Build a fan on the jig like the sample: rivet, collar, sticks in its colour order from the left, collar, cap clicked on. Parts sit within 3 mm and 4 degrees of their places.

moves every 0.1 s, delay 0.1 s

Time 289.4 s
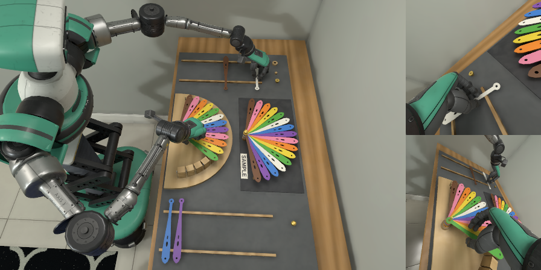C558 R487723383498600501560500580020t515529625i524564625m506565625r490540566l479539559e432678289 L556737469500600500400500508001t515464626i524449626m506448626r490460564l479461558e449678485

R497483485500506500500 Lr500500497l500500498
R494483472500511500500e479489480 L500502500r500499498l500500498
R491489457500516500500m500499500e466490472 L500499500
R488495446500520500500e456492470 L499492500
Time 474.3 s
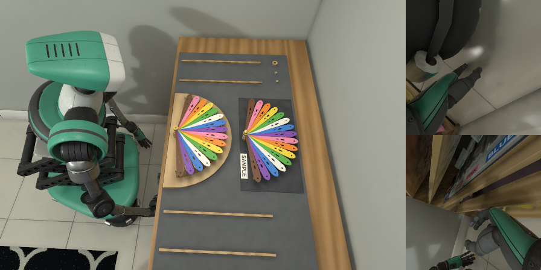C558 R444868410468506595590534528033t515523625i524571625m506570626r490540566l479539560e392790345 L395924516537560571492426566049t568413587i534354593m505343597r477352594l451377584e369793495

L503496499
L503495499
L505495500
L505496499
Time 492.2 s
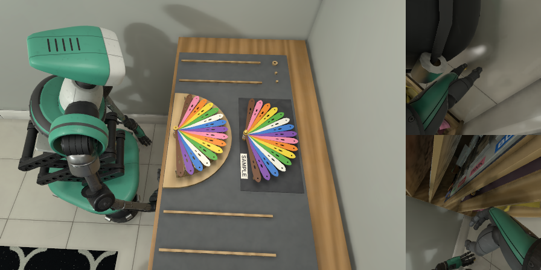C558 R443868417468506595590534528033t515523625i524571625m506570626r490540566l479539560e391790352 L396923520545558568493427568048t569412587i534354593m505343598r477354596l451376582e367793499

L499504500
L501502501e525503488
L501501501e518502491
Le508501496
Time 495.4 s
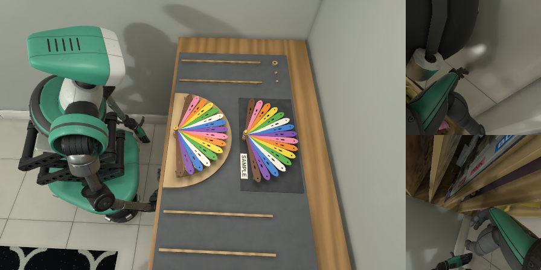C558 R443868417468506595590534528033t515523625i524571625m506570626r490540566l479539560e391790352 L397923521545558568493427568096t515536607i523370607m502370608r487369604l469375583e366793500

Lm510500499
Li489502499m511500499
L500499500
L501497500
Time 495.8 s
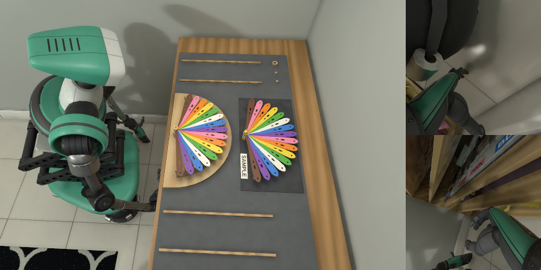C558 R443868417468506595590534528033t515523625i524571625m506570626r490540566l479539560e391790352 L397923521545558568493427568096t515536607i523371607m502370608r487369604l469375583e366793500

L501492501i488501500m512500500
L503485503
L505478506i487502500m513500500
L506475509500500499500
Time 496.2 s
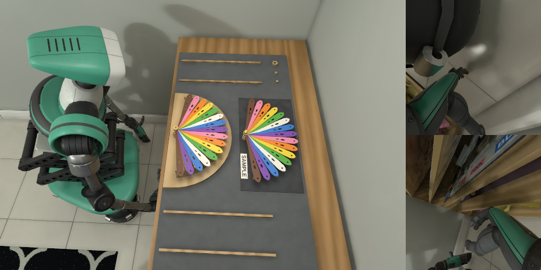C558 R443868417468506595590534528033t515523625i524571625m506570626r490540566l479539560e391790352 L397919522545559568493427568096t515536607i523370607m502369608r487369604l469375583e354791497

L504474512i486502499
L503475512m514500500
L502478510501500500500
L502484506i485502499m515501501
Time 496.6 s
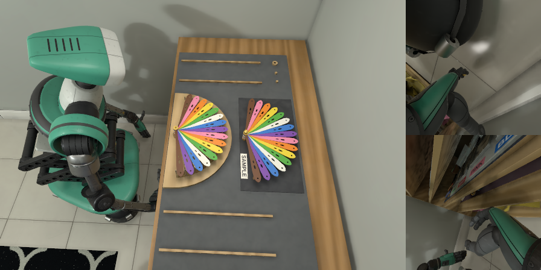C558 R443868417468506595590534528033t515523625i524571625m506570626r490540566l479539560e391790352 L399909526545559567493427568096t515536607i523371607m502368607r487369604l469375583e345789486

L501491503m515502501
Li485501498m515504501
Li484499497m516505501
L500500500m516506502
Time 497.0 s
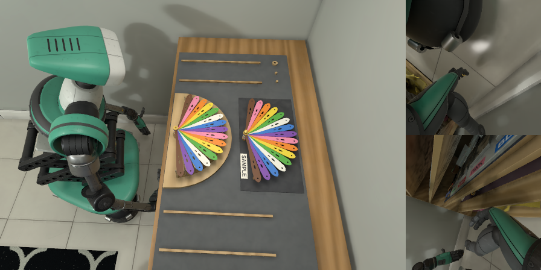C558 R443868417468506595590534528033t515523625i524571625m506570626r490540566l479539560e391790352 L400906527545558567493427568096t515536607i523373609m502367607r487369604l469375583e344788484

Li484498496m516506502
Li483498496m517507502
Li483497495m517508502
Li482497495m517509502e498499506
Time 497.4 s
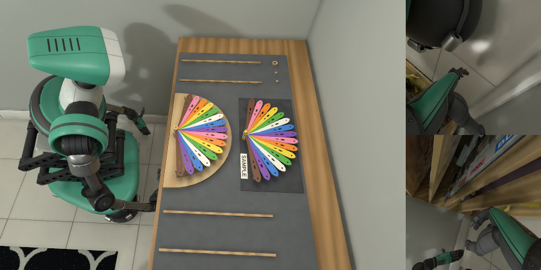C558 R443868417468506595590534528033t515523625i524571625m506570626r490540566l479539560e391790352 L400906527545558568493427568096t515536607i523372608m502367607r487369604l469375583e344788484

Li482497495
Lm518509503
Li481497494m518509503
Li481496494m518510503
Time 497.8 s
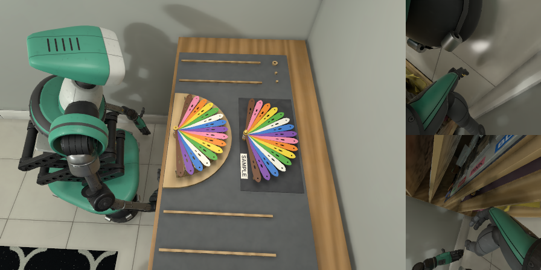C558 R443868417468506595590534528033t515523625i524571625m506570626r490540566l479539560e391790352 L400906527545558568493427568096t515536607i523372608m502368607r487369604l469375583e343788486

hold
Li480496494m519511504
Li480496494
Li479496493m520511504 B495497498
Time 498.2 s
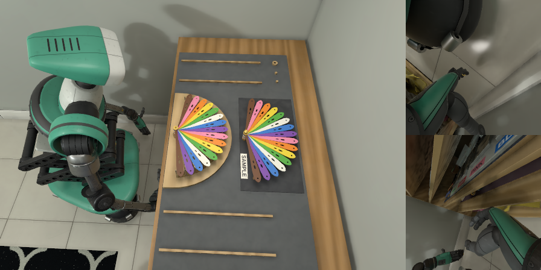C558 R443868417468506595590534528033t515523625i524571625m506570626r490540566l479539560e391790352 L400906527545558568493427568096t515536607i523371608m502368607r487369604l469375583e343788486

Lm520512503 B485492493
Li479497492m520512504 B472485487
Li478497492m521512504 B460479481
Li478496491 B451475477
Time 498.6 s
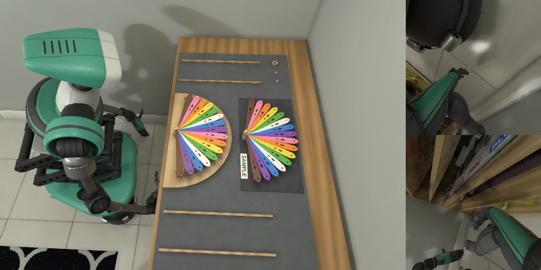C558 R436868410471506595590534526033t515523625i524571625m506570626r490540566l479539560e380790344 L395906521547558566495427568096t515536607i523372608m502369608r487369604l469375583e336788479

Li477495491m521512503 B445472475
B442471474
B443471474
Li476497492 B447473475
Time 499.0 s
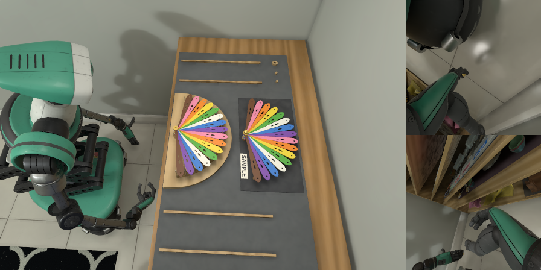C558 R413868389478506597592534519033t515523625i524571625m506570626r490540566l479539560e352790328 L381906503551558563500427568096t515536607i524370606m502371608r487369604l469375583e319788465

B454476478
Li491505503m509496499 B464481483
Li500506505m500493497 B476487488
Li503507506m498492497 B489494495
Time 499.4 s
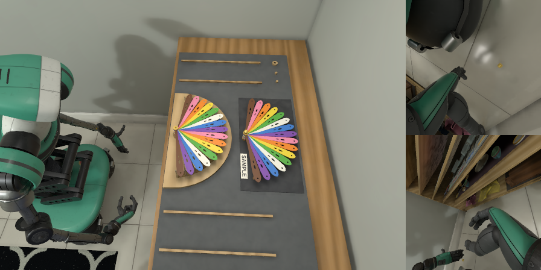C558 R394868374483506598593534514033t515523625i524571625m506570626r490540566l479539560e332790317 L368906490555558560503427568096t515536607i518363601m509379612r487369604l469375583e306788457

Li503507506m497492497
Lm497494497
Lm497497498
Lm498499499
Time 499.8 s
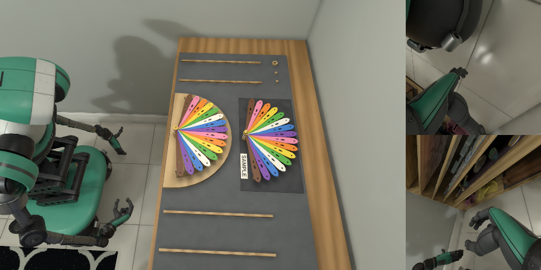C558 R393868373484506598593534513033t515523625i524571625m506570626r490540566l479539560e331790317 L368906489555558560504427568096t515536607i521370607m505370608r487369604l469375583e306788457

hold
hold
hold
hold
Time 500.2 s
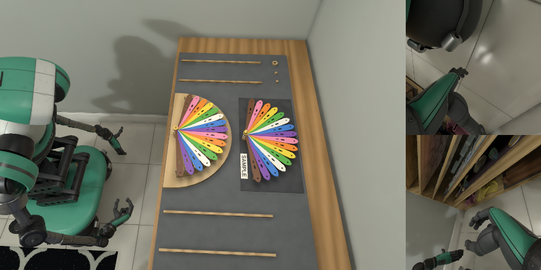C558 R393868373484506598593534513033t515523625i524571625m506570626r490540566l479539560e331790317 L367906489555558560504427568096t515536607i521370607m504370608r487369604l469375583e305788457

hold
hold
R498499501500499500500
R496498501500497500500
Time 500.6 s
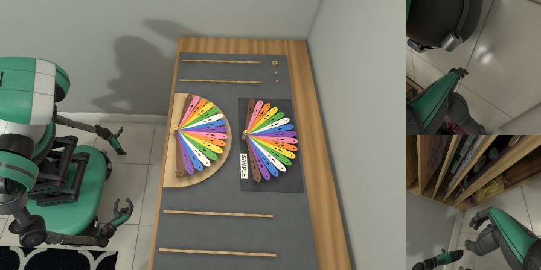C558 R393868373483506598593534514033t515523625i524571625m506570626r490540566l479539560e331790317 L367906489555558560504427568096t515536607i521370607m504370608r487369604l469375583e305788457

R492496502500493500500
R490494503500489500500
R488493504500487500500
R487492504500487500500
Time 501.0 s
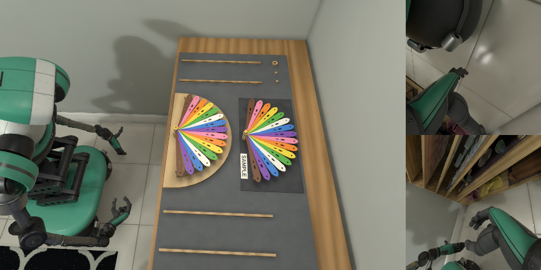C558 R389866374471506595590534526033t515523625i524571625m506570626r490540566l479539560e333789314 L367906489555558560504427568096t515536607i521370607m504370608r487369604l469375583e305788457

R486493504500488500500
R488493504500489500500
R491495503500491500500
R494496502500494500500
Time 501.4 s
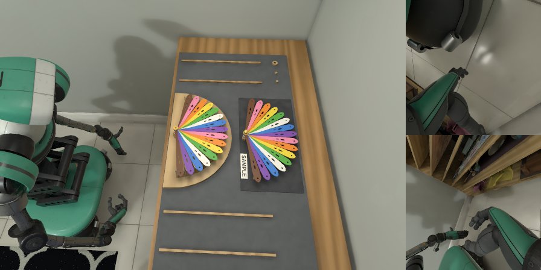C558 R383864375456506590585534539033t515523625i524571625m506570626r490540566l479539560e334788312 L367906489555558560504427568096t515536607i521370607m504370608r487369604l469375583e305788457

hold
hold
hold
Le499499504
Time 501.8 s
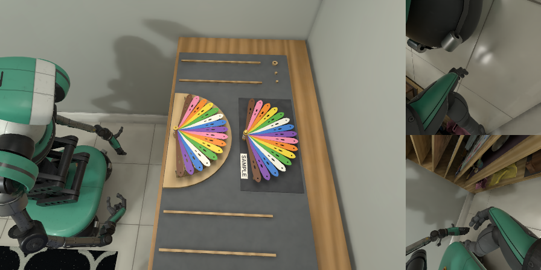C558 R382863376454506589584534541033t515523625i524571625m506570626r490540566l479539560e334788311 L367906489555558560504427568096t515536607i521370607m504370608r487369604l469375583e305788457

Le498498511
Le498497516
Le498497517
Le499498515
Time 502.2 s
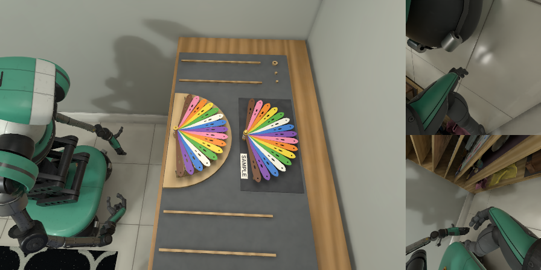C558 R382863376454506589585534541033t515523625i524571625m506570626r490540566l479539560e334788311 L367906489555558560504427568096t515536607i521370607m504370608r487369604l469375583e305787462

Le500498514
L500499501
L498499501500500501500e499498508
L493499502500499503500
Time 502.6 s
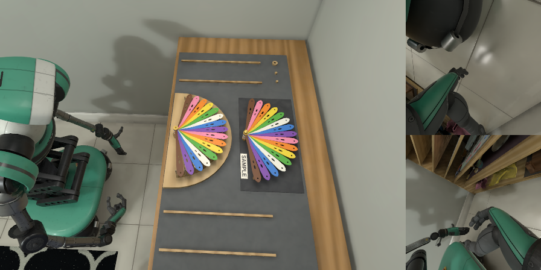C558 R382863376454506589585534541033t515523625i524571625m506570626r490540566l479539560e334788311 L367906489555558560504427568096t515536607i521370607m504370608r487369604l469375583e305786466

L486499505500498506500
L478498508499497509500
L469498511499496513500
L462498514499494516500
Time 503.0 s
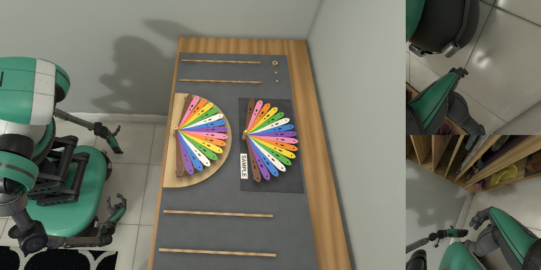C558 R382863376454506589585534541033t515523625i524571625m506570626r490540566l479539560e334788311 L358906492545565561511428569096t515536607i521370607m504370608r487369604l469375583e301784466

L459497515499494518500e492494505
L458497516499494519500e494492516
L458497516499494519500e497493518
L457498516499493519500e499496513
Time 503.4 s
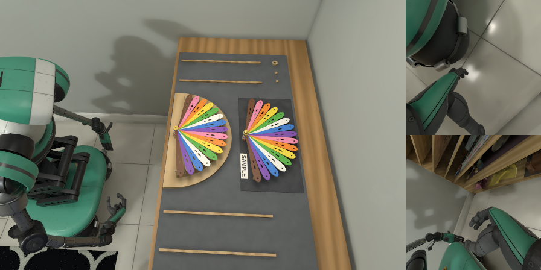C558 R382863376454506589585534541033t515523625i524571625m506570626r490540566l479539560e334788311 L340905498521575563523434571096t515536607i521370607m504370608r487369604l469375583e298781470

L458498516499493519500
L457499516499494519500
L458498517499494518500e507499514
L459498516499493518500e511498522
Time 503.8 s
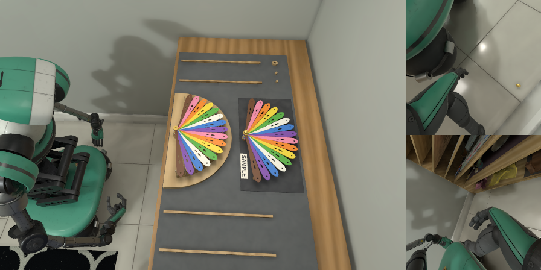C558 R382863376454506589585534541033t515523625i524571625m506570626r490540566l479539560e334788311 L322904505496578562533442575096t515536607i521370607m504370608r487369604l469375583e300781475

L461499515499494518500e515498525
L464499514499495516500e517500522
L471499511499495513500e515501515
L479499508499496509500
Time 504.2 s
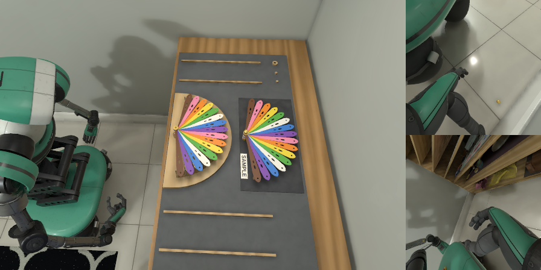C558 R383863376454506589585534541033t515523625i524571625m506570626r490540566l479539560e334788311 L306904510474575560539451578096t515536607i521370607m504370608r487369604l469375583e305780483

L488500504499498505500
L495499502500499503500
hold
L500500500500500500500
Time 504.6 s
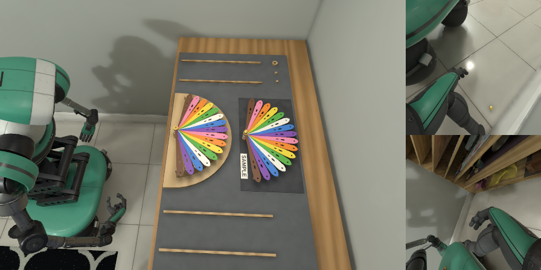C558 R382863376454506589585534541033t515523625i524571625m506570626r490540566l479539560e334788311 L303904511469574559540453579096t515536607i521370607m504370608r487369604l469375583e307781484

R500500500 L500500500
hold
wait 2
L501500501
hold
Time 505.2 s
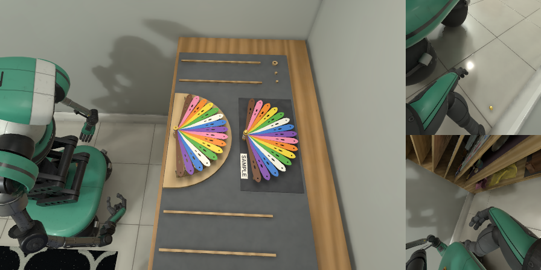C558 R382863376454506589585534541033t515523625i524571625m506570626r490540566l479539560e334788311 L303904511469574559540453579096t515536607i521370607m504370608r487369604l469375583e307781484

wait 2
Lt503498501i500499500l501501502
Lt528481509i501496498m500497501r500499500
Lt556448507i503491494m500491501r499497500l499501501
Lt562416489i504489492m501481496r497491496l496501501
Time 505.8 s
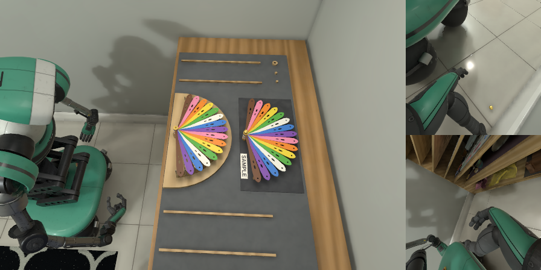C558 R382863376454506589585534541033t515523625i524571625m506570626r490540566l479539560e334788311 L303904512469574559540453579096t533526613i522368606m504367608r487368604l470376584e307781484

Lt533399467i504493494m501484495r496491496l492499499
Lt488408459i503496496m501492497r496491494l492499498
Lt471443474i501498498r498495497
Lt479478491i500503504m500499500r499500500
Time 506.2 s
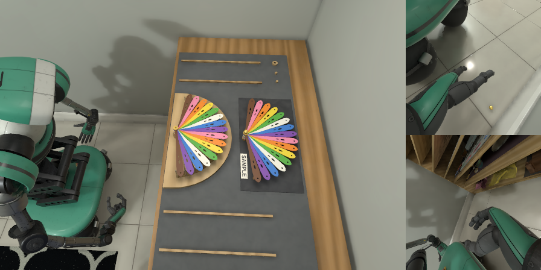C558 R382863376454506589585534541033t515523625i524571625m506570626r490540566l479539560e334788311 L303904512469574559540453579040t576409577i527358598m505349604r483357599l462378587e307781484

Lt496503507i498538521m500520515r500509508
Lt497516517i495584509m500569521r503548523l501519513
Lt487525523i494592467m500604487r506593501l510562514
Lt473526519i496558448m501584444r507591459l516582482
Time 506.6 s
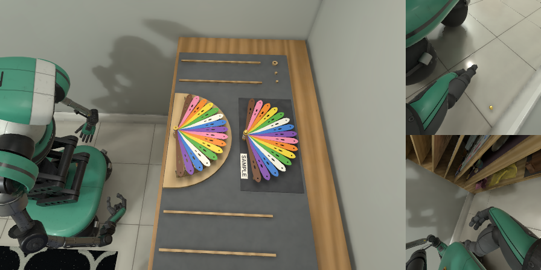C558 R382863376454506589585534541033t515523625i524571625m506570626r490540566l479539560e334788311 L303904512469574559540453579000t560409587i523423616m505398626r484388618l462390597e307781484

Lt478521513m500539442r505552441l513560454
Lt487512504i500501487r502513461l509520458
Lt495505500i500500494m500499492r500501487l503501480
Lt499502499i500499496m500499497r500500494l501499494
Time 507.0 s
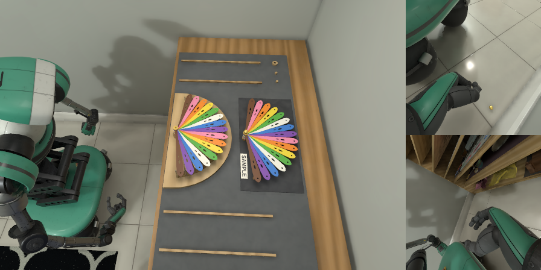C558 R382863376454506589585534541033t515523625i524571625m506570626r490540566l479539560e334788311 L303904512469574559540453579000t535433603i520459567m505460566r490463563l478463559e307781484

Li500499497l500500497
Lt499501500
Lt500501500
hold
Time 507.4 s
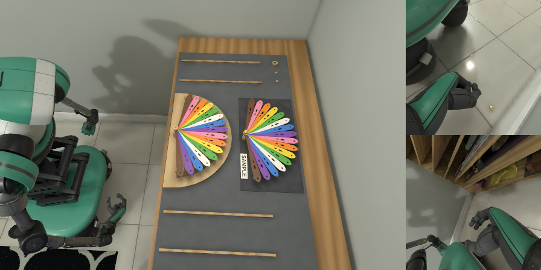C558 R382863376454506589585534541033t515523625i524571625m506570626r490540566l479539560e334788311 L303904512469574559540453579000t535435602i520458564m505459564r490462559l478463555e307781484

hold
L501500499
L503502498500501499500
L509505495499501496500
L515509492498502493500
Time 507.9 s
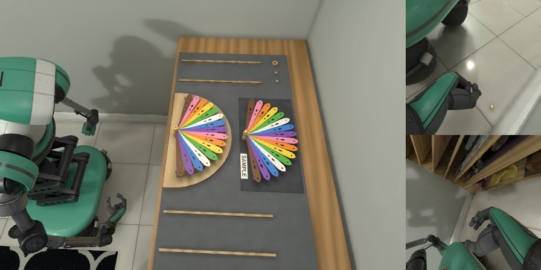C558 R382863376454506589585534541033t515523625i524571625m506570626r490540566l479539560e334788311 L305905511471575559540453579000t535435602i520458564m505459564r490462559l478463555e308781483

L524513487497503489500
L532516484497504485500
L538516482498505483500t499499500
L541515481498506482500
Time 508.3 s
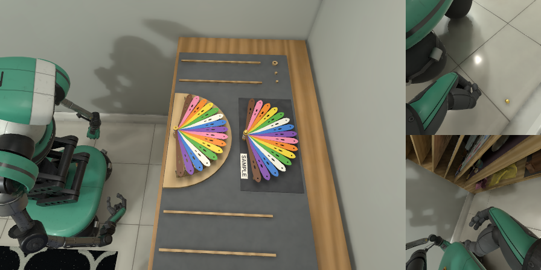C558 R382863376454506589585534541033t515523625i524571625m506570626r490540566l479539560e334788311 L317911505489581558534449579000t535435602i520458564m505459564r490462559l478463555e309783481

L542513482499506482500
L542511483500506482500
L542508484501505482500
L541505485502505482500
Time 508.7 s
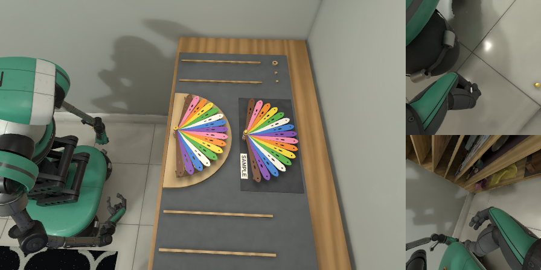C558 R382863376454506589585534541033t515523625i524571625m506570626r490540566l479539560e334788311 L336916498514581557527441576000t535435602i520458564m505459564r490462559l478463555e310785477

L539502486503505483500
L538500488504505484500
L537498489505505484500
L536496490506504485500
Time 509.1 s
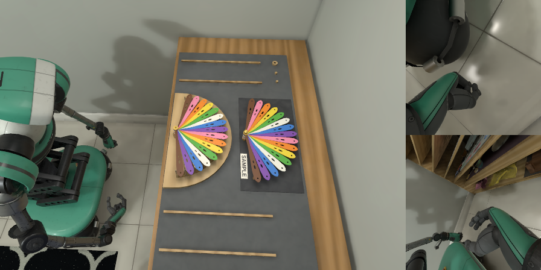C558 R382863376454506589585534541033t515523625i524571625m506570626r490540566l479539560e334788311 L353916493536572560517432571000t535435602i520458564m505459564r490462559l478463555e311788472

L533495491506503486500
L528494492507503488500
L520494495506503491500
L514495496505502493500
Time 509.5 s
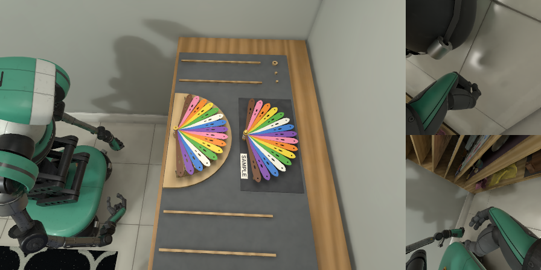C558 R382863376454506589585534541033t515523625i524571625m506570626r490540566l479539560e334788311 L365913490549559564508424565000t535435602i520458564m505459564r490462559l478463555e312790460

L509497499
L504499498501500498500
hold
hold
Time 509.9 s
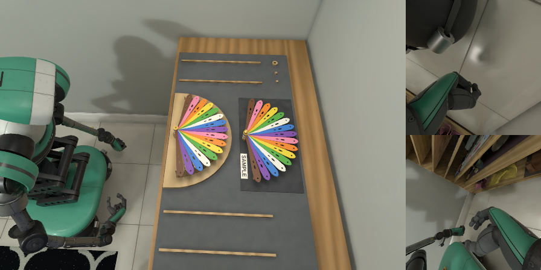C558 R382863376454506589585534541033t515523625i524571625m506570626r490540566l479539560e334788311 L367912489552556565505422563000t535435602i520458564m505459564r490462559l478463555e313791458

hold
Lt502499499i500500502m500501501
Lt512491497i501497529m500503515r500502504l501500501
Lt521481490i504462554m500480552r499497535l500502513
L500499500t520471481i508409537m499424557r495456561l493483543
Lt510471475i505405503m499389521r493398537l483437543
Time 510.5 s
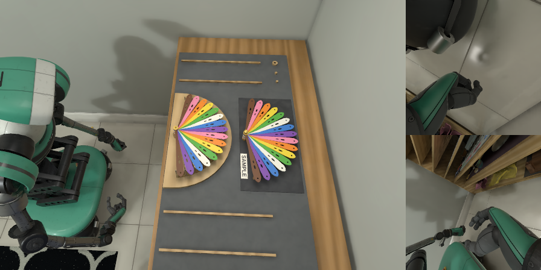C558 R382863376454506589585534541033t515523625i524571625m506570626r490540566l479539560e334788311 L367912489552556565505422563000t552422597i522440610m505455602r490465581l478465563e313791458

Lt501479479i503439479m499409486r494402506l481418517
Lt496489489r497443482l488434487
Lt496496497i500494494m500488488r499485489
Lr499491491l500491491
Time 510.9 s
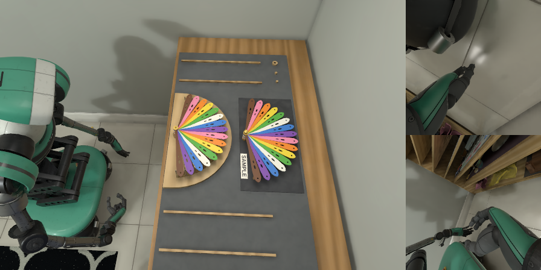C558 R382863376454506589585534541033t515523625i524571625m506570626r490540566l479539560e334788311 L367912489552556565505422563028t557397574i527359599m504349605r483363605l460383591e312790458

Lt499499500 B500501503
Lt500500501 B500504512
B500509525
B499514538
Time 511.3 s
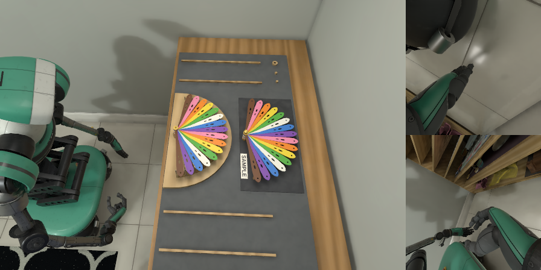C558 R383863378453506588584534543033t515523625i524571625m506570626r490540566l479539560e337788314 L366912492551555566504422563029t556396575i527357597m504347602r482355598l460378585e311790460

B499518550
Lt500500499 B498521561
Lt501500499 B498523570
Lt500500499 B497526576
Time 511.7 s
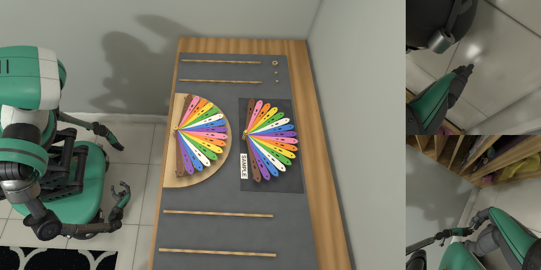C558 R385863399440506580576534555033t515523625i524571625m506570626r490540566l479539560e350788330 L350912508540556573495422563029t555396575i527357597m504347602r482355597l460378585e300790469

B497527579
B497528580
B497527580
B497526577
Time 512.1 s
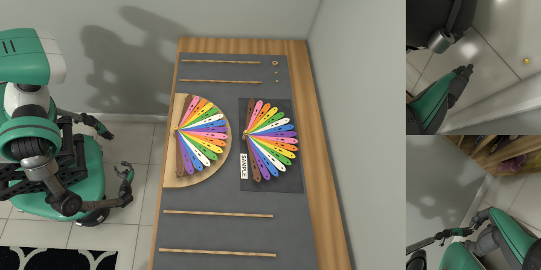C558 R381863429424506564562534570033t515523625i524571625m506570626r490540566l479539560e363788354 L323912528523556580481422560029t555396574i527357597m504347602r482355597l460378585e282790479

B498524571
B498522562
B499518552
B499514541
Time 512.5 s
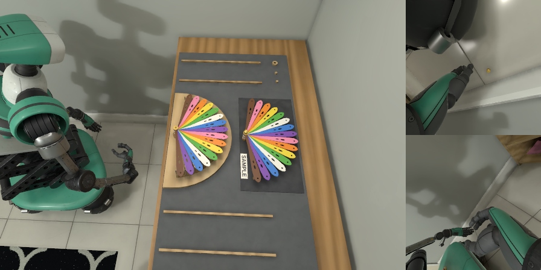C558 R373863454413506548547534581033t515523625i524571625m506570626r490540566l479539560e369788376 L297912540507556583470422555029t555396574i527357597m504347602r482355597l460378585e267790484

B500509528
B500505514
hold
hold
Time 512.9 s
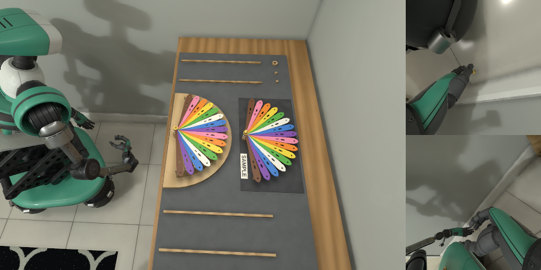C558 R369863463410506542542534584033t515523625i524571625m506570626r490540566l479539560e370788382 L287912543502556583466422553029t555396574i527357597m504347602r482355597l460378585e263790485

hold
hold
L500501503
L500502507501500501500
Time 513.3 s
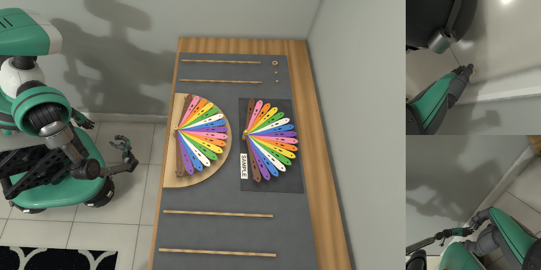C558 R369863462410506542542534584033t515523625i524571625m506570626r490540566l479539560e370788382 L287912543502556583466422553029t555396574i527357597m504347602r482355597l460378585e263791485

L499505514501500502500
L499507519502500503500
L498508523502500504500
L499508522502500504500
